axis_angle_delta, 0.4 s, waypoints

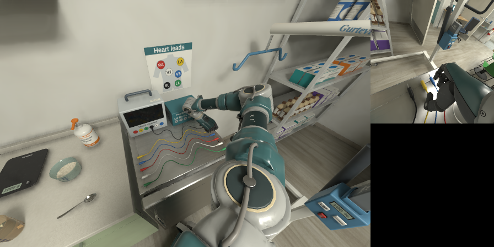R 315 -598 894, 5 -24 -97, -98 -19 -1, 23, tips 17 20 107, 16 74 108, 6 43 74, -9 40 66, -22 39 60. Base. Head -53 44. Camera 101 -72 1476, 43 -57 -70, -80 -60 0

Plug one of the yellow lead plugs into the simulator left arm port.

position: -1.0 -2.0 -3.3; rotation: 0.12 0.09 -0.99 0.9; gripper: 1.5; thumb: 0.1 0.5 0.0; index: 0.0 -0.6 0.0; middle: 0.0 0.0 0.0; ring: 0.0 0.0 0.0; little: 0.0 0.0 0.0
base: 0.0 0.0 0.0
